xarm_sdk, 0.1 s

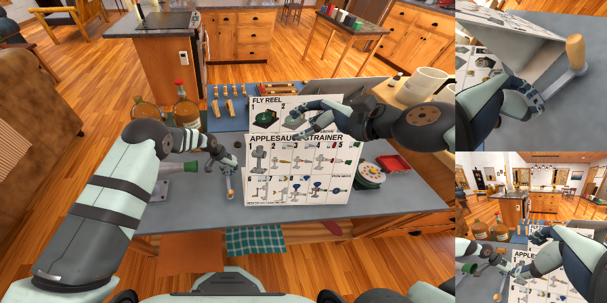R 436 -163 413, 17 72 -67, 98 -20 4, 64, tips 13 1 104, 20 77 105, 5 78 105, -8 33 55. L 541 -2 46, -2 14 -99, -11 98 14, 19, tips 13 -23 104, 20 -54 105, 5 -54 105, -8 -36 47. Base. Head 0 50. Camera 132 -2 678, 64 0 -77, 0 -100 0
right.set_servo_cartesian([435.7, -162.5, 413.2, 176.4, -47.9, 81.4])
right.set_gripper_position(679)
right.move_thumb(12.8, 0.6, 104.2)
right.move_index(20.1, 77.5, 105.5)
right.move_middle(5.3, 77.6, 105.0)
right.move_ring(-8.4, 33.5, 55.0)
left.set_servo_cartesian([541.2, -1.7, 46.1, 172.0, 0.0, -173.7])
left.set_gripper_position(198)
left.move_thumb(12.9, -22.9, 104.1)
left.move_index(19.7, -54.3, 105.1)
left.move_middle(5.4, -54.3, 104.6)
left.move_ring(-8.4, -35.6, 47.3)
base.move(0.0, 0.0, 0.0)
head.move(0.0, 49.9)

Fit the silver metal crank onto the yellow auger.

right.set_servo_cartesian([435.3, -162.5, 413.2, 176.4, -47.9, 81.4])
right.set_gripper_position(682)
right.move_thumb(12.9, 0.7, 104.0)
right.move_index(20.0, 77.8, 105.5)
right.move_middle(5.8, 77.3, 105.0)
right.move_ring(-8.4, 33.5, 54.7)
left.set_servo_cartesian([540.4, 0.4, 57.2, 172.0, -0.1, -173.7])
left.set_gripper_position(41)
left.move_thumb(14.9, -43.7, 96.5)
left.move_index(18.1, -42.4, 101.1)
left.move_middle(4.9, -44.3, 100.8)
left.move_ring(-8.3, -34.9, 48.0)
